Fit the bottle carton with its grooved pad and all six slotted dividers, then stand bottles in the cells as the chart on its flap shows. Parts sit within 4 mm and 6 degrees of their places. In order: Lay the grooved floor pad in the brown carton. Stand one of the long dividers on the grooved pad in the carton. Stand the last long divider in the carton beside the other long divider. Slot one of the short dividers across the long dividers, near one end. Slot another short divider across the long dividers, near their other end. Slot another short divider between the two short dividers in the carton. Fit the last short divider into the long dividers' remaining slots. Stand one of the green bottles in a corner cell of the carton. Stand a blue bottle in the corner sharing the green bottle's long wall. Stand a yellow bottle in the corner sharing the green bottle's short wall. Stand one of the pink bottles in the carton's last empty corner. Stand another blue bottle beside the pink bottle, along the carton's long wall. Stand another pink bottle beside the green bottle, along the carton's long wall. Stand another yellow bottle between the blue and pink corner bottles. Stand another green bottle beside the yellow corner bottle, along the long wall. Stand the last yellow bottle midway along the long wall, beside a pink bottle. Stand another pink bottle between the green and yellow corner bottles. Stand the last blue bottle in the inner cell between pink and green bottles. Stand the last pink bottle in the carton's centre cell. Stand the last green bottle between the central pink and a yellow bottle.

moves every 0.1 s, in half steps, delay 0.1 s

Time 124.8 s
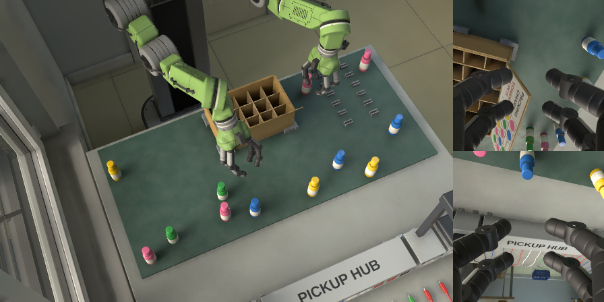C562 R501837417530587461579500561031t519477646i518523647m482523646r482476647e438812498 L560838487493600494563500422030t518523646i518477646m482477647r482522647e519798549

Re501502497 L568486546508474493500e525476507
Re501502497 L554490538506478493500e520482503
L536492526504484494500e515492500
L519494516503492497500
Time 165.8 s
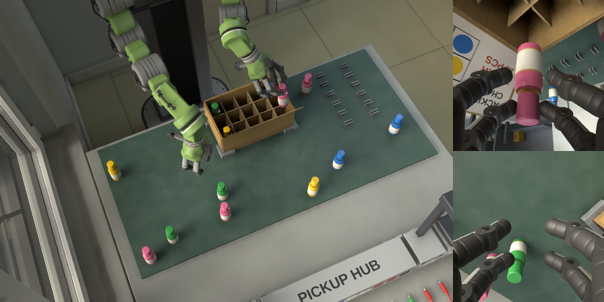C562 R463872437500600500541500591031t519477646i518523647m482523647r482477647e427836500 L528857495553582478539500592030t518523646i518477646m482483647r482518647e492854569

hold
hold
L499516503497498499500
L497536503
L496554501497500499500
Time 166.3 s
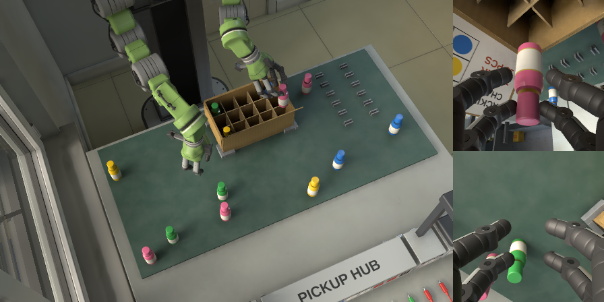C562 R463872437500600500541500591031t519477646i518523647m482523647r482477647e427836500 L528858495553582478538500592030t518523646i518477646m482483647r482518647e492856569

L498566501
L499572503
L499570503e500530528
L499568503
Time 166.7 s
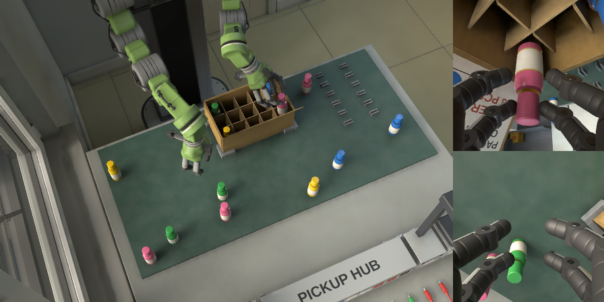C562 R463872437500600500541500591031t519477646i518523647m482523647r482477647e427836500 L528872495554581477538501593030t518523646i518477646m482483647r482518647e492865573

L499564503
L499546503
L499528503
L498512501
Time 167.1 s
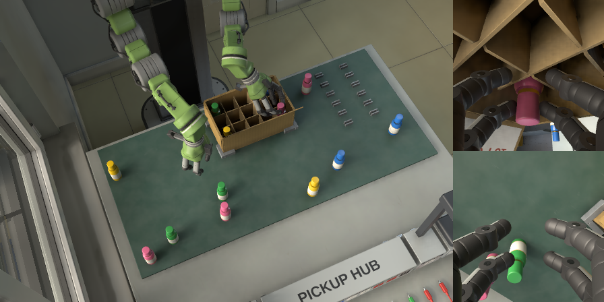C562 R463872437500600500541500591031t519477646i518523647m482523647r482477647e427836500 L528886495554581477538501593030t518523646i518477646m482483647r482518647e492870578

hold
hold
hold
Lm500492500r500508500
Lm500493499r500507499
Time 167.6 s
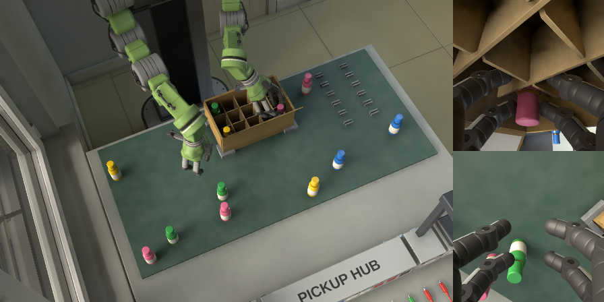C562 R463872437500600500541500591031t519477646i518523647m482523647r482477647e427836500 L528887495554581477538501592030t518523646i518477646m482483647r482518647e492871579

Lm500493499r500507499
Lm500496500r500504500
Lm500499500r500500501
Lm500501500
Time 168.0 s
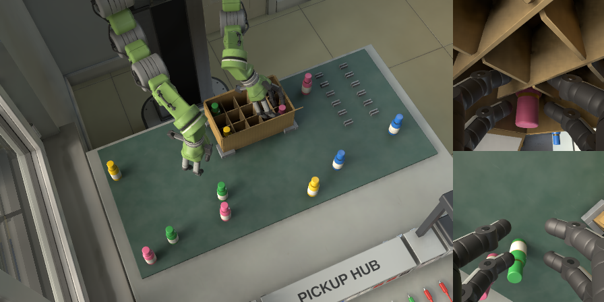C562 R463872437500600500541500591031t519477646i518523647m482523647r482477647e427836500 L528888495554581477538501592030t518523646i518477646m482476647r482525646e492871579

Lm500502500r500498500
hold
L501500502
hold
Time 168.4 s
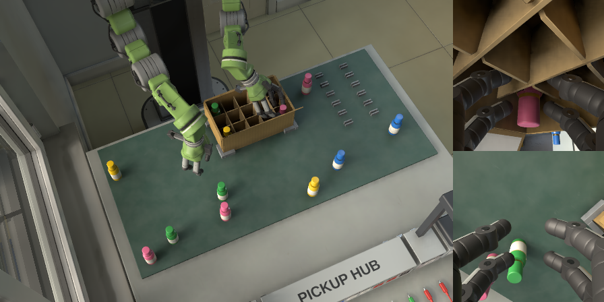C562 R463872437500600500541500591031t519477646i518523647m482523647r482477647e427836500 L528888495554581477538501592030t518523646i518477646m482477647r482523647e492871579

hold
hold
R499496503 L499494503
R499486503e499488498 L499486503e501488497
R499474503e499474498 L498474501e499476498
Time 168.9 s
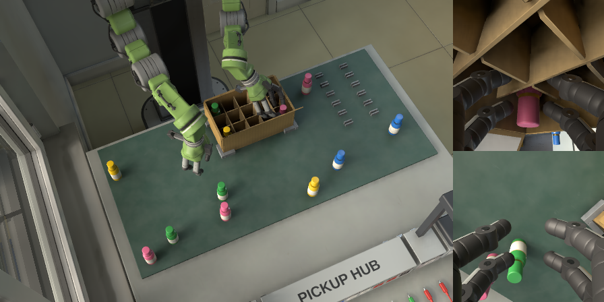C562 R463872437500600500541500591031t519477646i518523647m482523647r482477647e427836500 L528887495554581477538501592030t518523646i518477646m482477647r482523647e492871579

R499460503e501464497 L498462501e500466496
R499454503e501458497 L499454503e500462496
R499454503e501456497 L499454503e500460496
R499456503e501458497 L501456502e501458497
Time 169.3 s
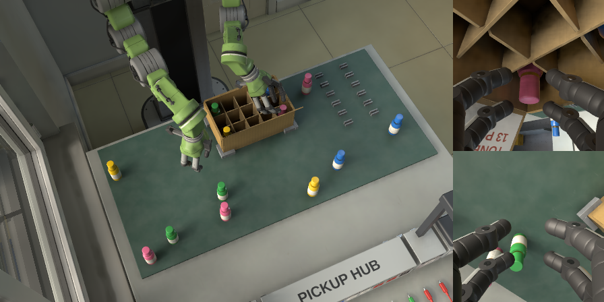C562 R463864437500600500541501591031t519477646i518523647m482523647r482477647e427828500 L528880495554581477538501592030t518523646i518477646m482477647r482523647e492864578

R499458503e501460497 L501458502e499458498
R501458502e501460497 L499460503e499460498
R499458503e501458497 L498460501e499460498
R499458503e499458498 L498458501e499458498
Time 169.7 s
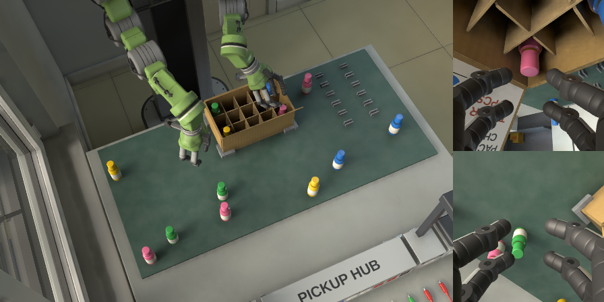C562 R463855437500600500541500591031t519477646i518523647m482523647r482477647e427819500 L528870495554581477538501592030t518523646i518477646m482477647r482523647e492855578

R499458503e499460498 L499458503e499458498
R499456503e501460497 L499458503e499460498
R498460501e501462497 L501460502e499460498
R498460501e501460497 L501458502e501460497
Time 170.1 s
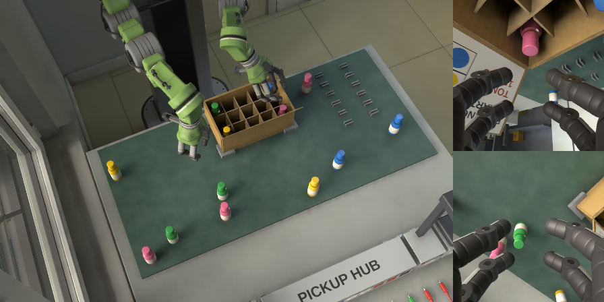C562 R463845438500600500541500591031t519477646i518523647m482523647r482477647e427810500 L528861495554581477538501592030t518523646i518477646m482477647r482523647e492846578

R499460503e499460498 L499460503e499460498
R499460503e499462498 L498462501e500462500
R499468503e499470498 L499470503e501464502
R499480503e499480498 L499480503e501474502
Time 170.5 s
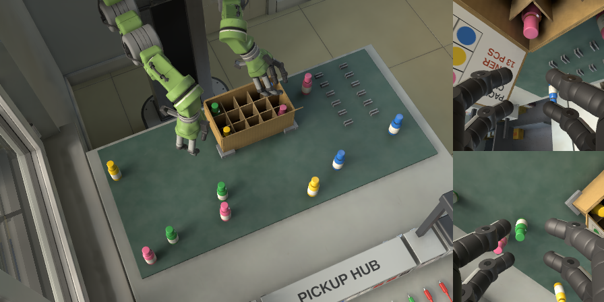C562 R463837437500600500541500591031t519477646i518523647m482523647r482477647e427801500 L528853495554581477538501592030t518523646i518477646m482477647r482523647e492837578

hold
hold
hold
hold
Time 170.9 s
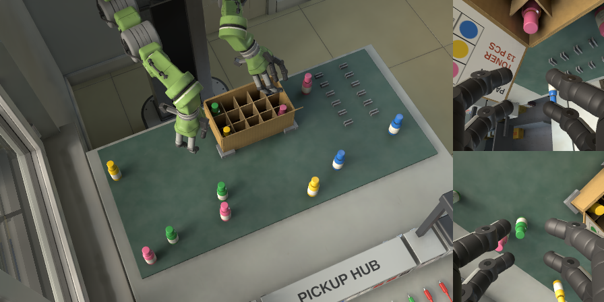C562 R463835437500600500541500591031t519477646i518523647m482523647r482477647e427799500 L528851495554581477538501592030t518523646i518477646m482477647r482523647e492834579

hold
L516502502
L538508502501500502500
L566516499501500504500
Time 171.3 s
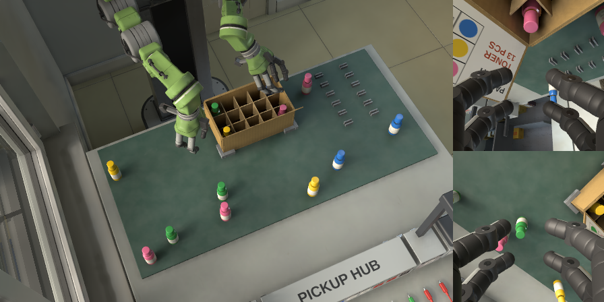C562 R463835437500600500541500591031t519477646i518523647m482523647r482477647e427799501 L529851495554581477538501592030t518523646i518477646m482477647r482523647e492834579

L590522498502500506500
L602524496502500506500
L603524493503500503500
L603524493503500503500
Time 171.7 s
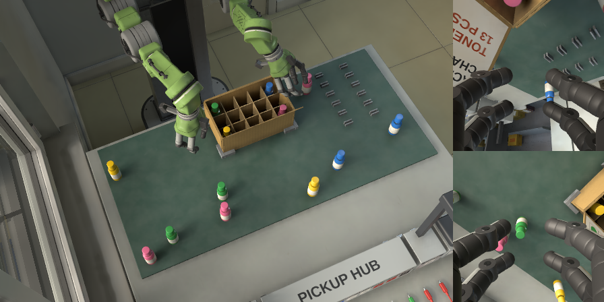C562 R463835437500600500541500591031t519477646i518523647m482523647r482477647e427799500 L547856494550584478538501593030t518523646i518477646m482477647r482523647e495835575

L602522491
L602522487501500502500
R499498503 L602522485
L602522485501500502500
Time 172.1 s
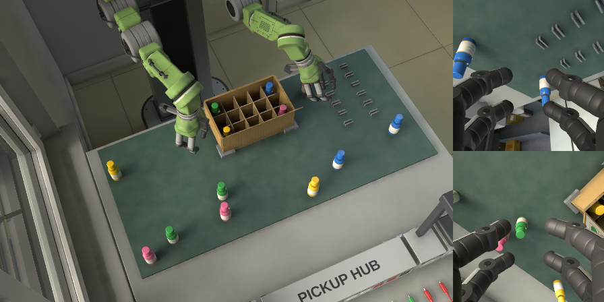C562 R463835437500600500541501591031t519477646i518523647m482523647r482477647e427799501 L570861492548585480538500593030t518523646i518477646m482477647r482523647e502835567

L602522485
L602522485
L600524486500500500500
L599524488
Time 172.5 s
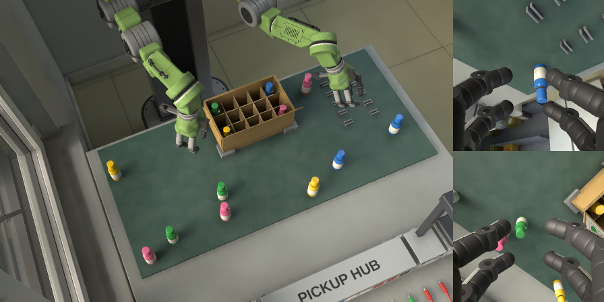C562 R464835437500600500541501591031t519477646i518523647m482523647r482477647e427799501 L593867489547586481538500593030t518523646i518477646m482477647r482523647e514832558

L597522489
L585518492
L568514492
L545510495500502500500
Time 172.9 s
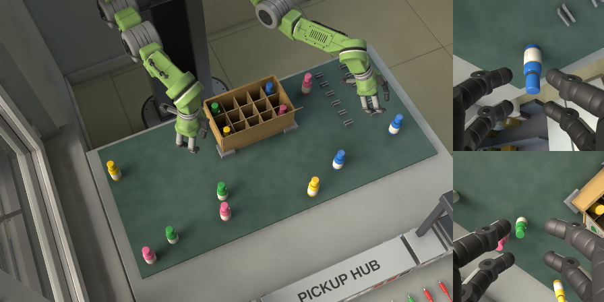C562 R464835437500600500541501591031t519477646i518523647m482523647r482477647e427799501 L614872487546587481538500593030t518523646i518477646m482477647r482523647e528825551

L525506498
hold
L498498501
hold
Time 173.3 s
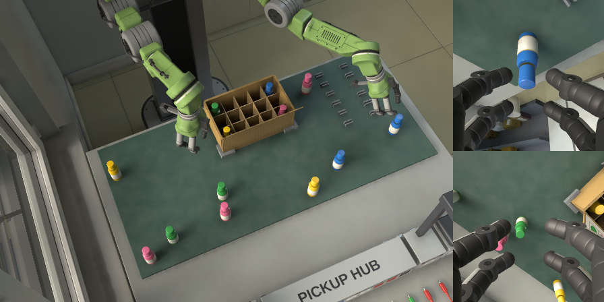C562 R464835437499600500541501591031t519477646i518523647m482523647r482477647e427799501 L621875486546587481538500592030t518523646i518477646m482477647r482523647e534821549

hold
L498496501
hold
hold
L496496501
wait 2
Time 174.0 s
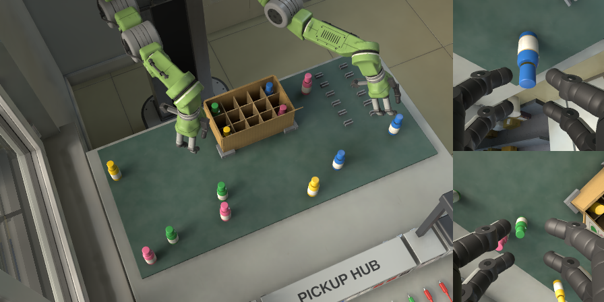C562 R464834437499600500541501591031t519477646i518523647m482523647r482477647e427798501 L621874486546587481538500592030t518523646i518477646m482477647r482523647e534821549

L498496501
hold
L500504500m500499500
L504516499
L507528497
L511536496
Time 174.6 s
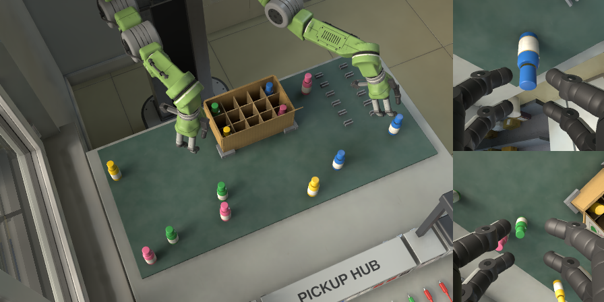C562 R464834437500600500541501591031t519477646i518523647m482523647r482477647e427798501 L622876486546587481538500592030t518523646i518477646m482477647r482523647e534821548

L513542495
L515542494499500498500
L511534496
L506522498
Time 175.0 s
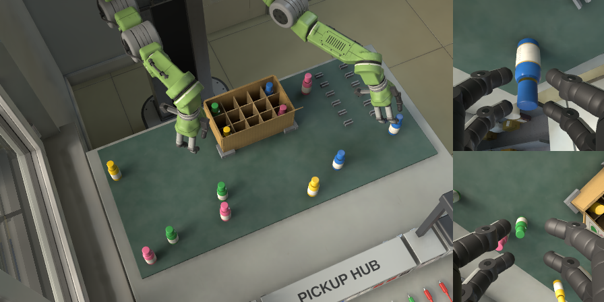C562 R464835437500600500541501591031t519477646i518523647m482523647r482477647e427799501 L625885484546587481538500592030t518523646i518477646m482476647r482523647e538818546

L502512499
L498502501
hold
hold
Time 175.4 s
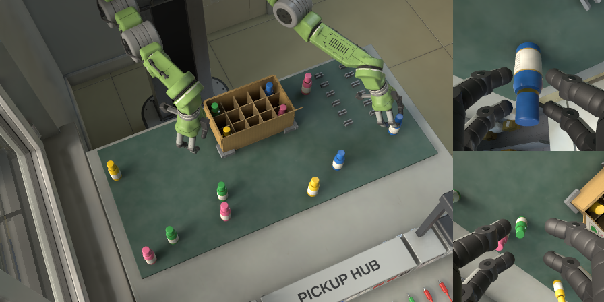C562 R464835437499600500541501591031t519477646i518523647m482523647r482477647e427798501 L627889483546587481538500592030t518523646i518477646m482476647r482523647e540816544

hold
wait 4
Lm500507500r500493500
hold
Lm500506500
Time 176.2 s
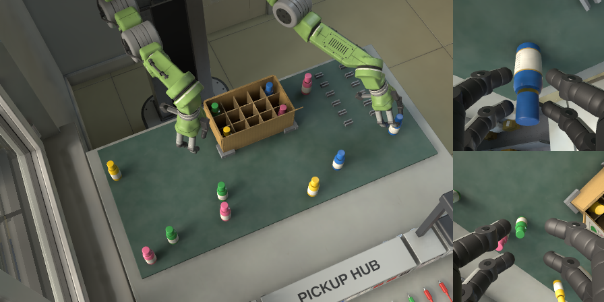C562 R464834437499600500541501591031t519477646i518523647m482523647r482477647e427798501 L627889483546587481538500592030t518523646i518477646m482479647r482520647e540816544

Lm500504500
Lm500506499r500495499
Lm500508498r500493498
Lm500509497r500491498
Lm500510496r500490497
Lm500511496r500489497
Lm500512496r500487496
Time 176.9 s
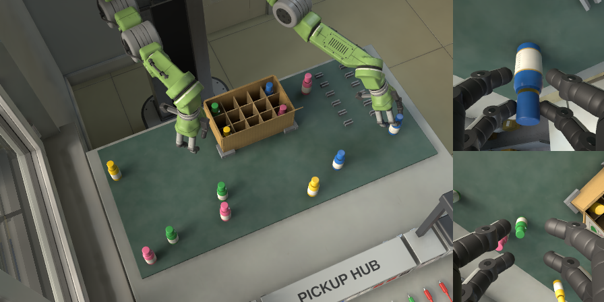C562 R464834437499600500541501591031t519477646i518523647m482523647r482477647e427798501 L627889483546586481538500592030t518523646i518477646m482482647r482518647e540816544

hold
hold
L497488503
L495476504
L494462502
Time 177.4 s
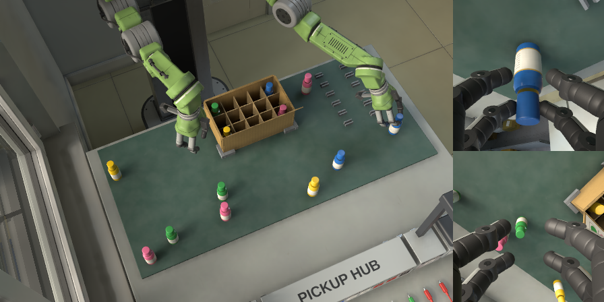C562 R464835437499600500541501591031t519477646i518523647m482523647r482477647e427798501 L627888484546587481538500592030t518523646i518477646m482482647r482517647e540816545

L490454502
L473452502
L455452505
L436446506499498498500
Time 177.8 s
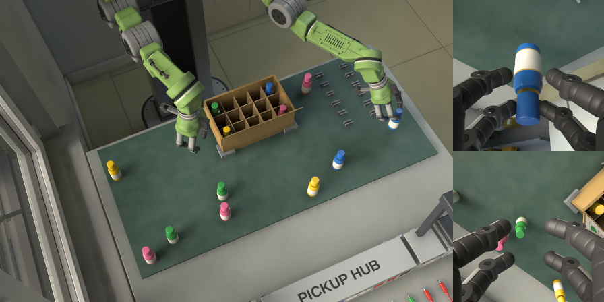C562 R464835437499600500541501591031t519477646i518523647m482523647r482477647e427798501 L623879484546586481538500592030t518523646i518477646m482482647r482517647e536819547

L421436508
L415434508499500498500
L415436508
L413438509501500497500
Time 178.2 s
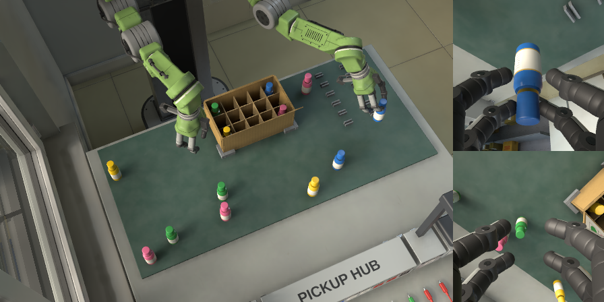C562 R463834437499600500541500591031t519477646i518523647m482523647r482477647e427798501 L606866485548585480538500592030t518523646i518477646m482482647r482517647e525826552

L414438511
L413442514499500498500
L411444514
L409448515499500498500
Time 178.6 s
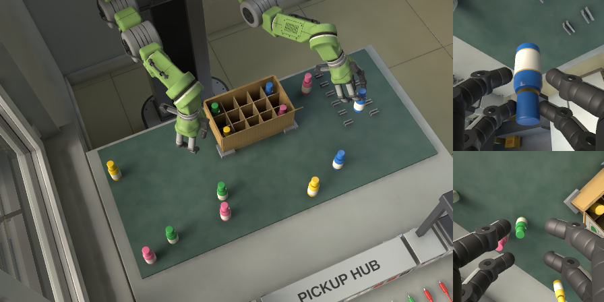C562 R464835437499600500541500591031t519477646i518523647m482523647r482477647e427798501 L588853487550584479538500592030t518523646i518477646m482482647r482517647e514829556

L405452515499500498500
L402460514499498498500
L399470511
L395478508501500497500
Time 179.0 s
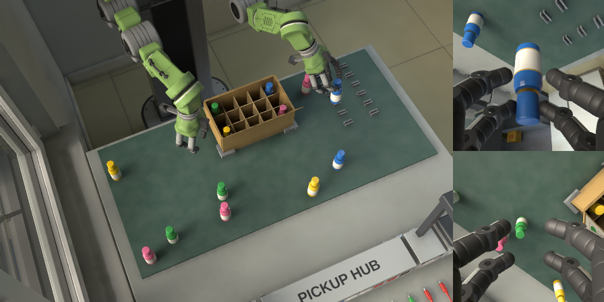C562 R463834437499600500541500591031t519477646i518523647m482523647r482477647e427798501 L567843489551583479538501593030t518523646i518477646m482482647r482517647e505830561

L395484508
L395490506500500500500
L394496504e471494518
L396504503500500500500e473494518
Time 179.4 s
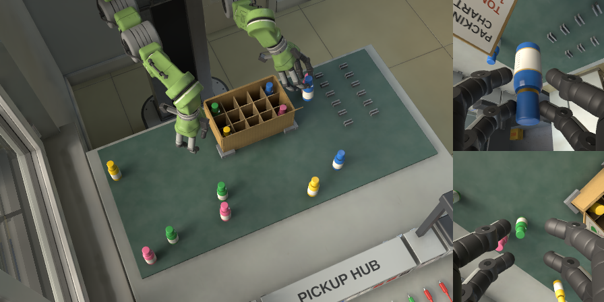C562 R463834437500600500541500591031t519477646i518523647m482523647r482477647e427798500 L544840490552582478538500592030t518523646i518477646m482482647r482517647e497830566

L396514503e476498516
L403530505500500500500e481508516
L413546503e485512517
L439556503500500500500
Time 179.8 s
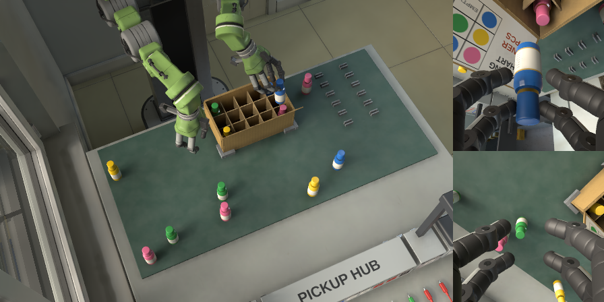C562 R463835437499600500541500591031t519477646i518523647m482523647r482477647e427798501 L522845490553582478538500592030t518523646i518477646m482482647r482517647e491830571

L465556503
L484544502500500500500
L494528502
L499512503
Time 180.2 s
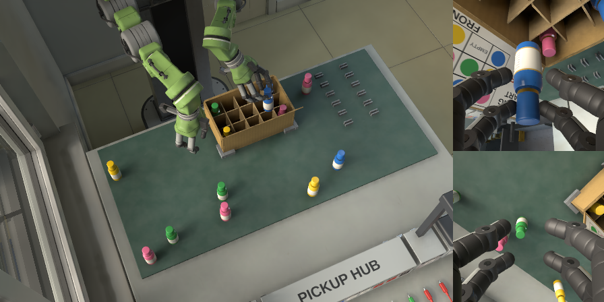C562 R463835437500600500541500591031t519477646i518523647m482523647r482477647e427798501 L516855490553582478538500593030t518523646i518477646m482482647r482517647e490834574

hold
hold
hold
hold
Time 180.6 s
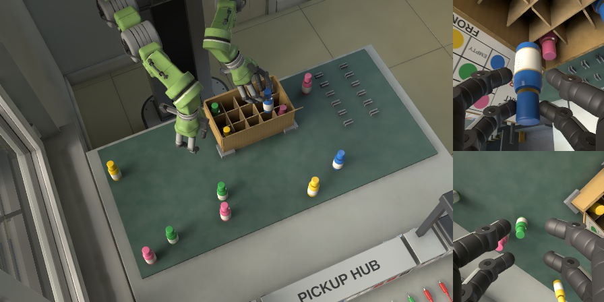C562 R463835437500600500541500591031t519477646i518523647m482523647r482477647e427798501 L516856490553582478538500593030t518523646i518477646m482482647r482517647e490835575

L500500500
hold
L501498502
hold
hold
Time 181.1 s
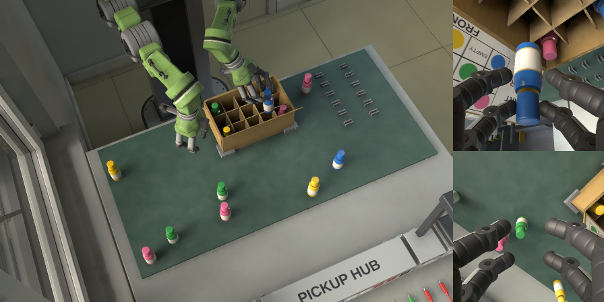C562 R463835437500600500541500591031t519477646i518523647m482523647r482477647e427798501 L516857490553582478538500593030t518523646i518477646m482482647r482517647e490835575

hold
L499518503499500498500
L499538503
L499554503501500497500
